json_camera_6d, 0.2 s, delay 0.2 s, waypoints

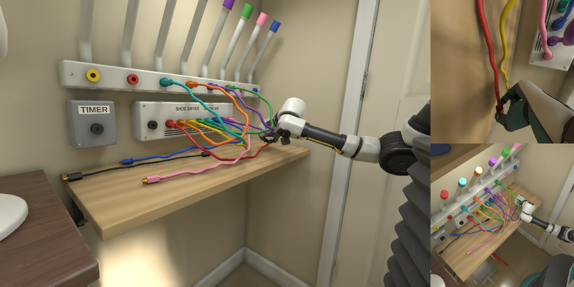R 242 -13 897, 39 44 81, -89 -2 45, 4, tips 15 33 124, 17 60 126, 6 44 65, -9 41 57, -21 40 52. Base. Camera 979, 3 -98 -20
{"arm": {"position": [0.242, -0.013, 0.897], "rotation": [-0.216, 0.897, -0.386, -0.895, -0.023, 0.446], "gripper": 0.004, "thumb": [0.015, 0.033, 0.124], "index": [0.017, 0.060, 0.126], "middle": [0.006, 0.044, 0.065], "ring": [-0.009, 0.041, 0.057], "little": [-0.021, 0.040, 0.052]}, "base": [0.000, 0.000, 0.000]}

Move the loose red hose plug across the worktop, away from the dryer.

{"arm": {"position": [0.243, -0.032, 0.893], "rotation": [-0.216, 0.897, -0.386, -0.895, -0.023, 0.446], "gripper": 0.000, "thumb": [0.017, 0.046, 0.120], "index": [0.018, 0.045, 0.120], "middle": [0.006, 0.045, 0.062], "ring": [-0.010, 0.042, 0.056], "little": [-0.021, 0.040, 0.052]}, "base": [0.000, -0.001, 0.000]}
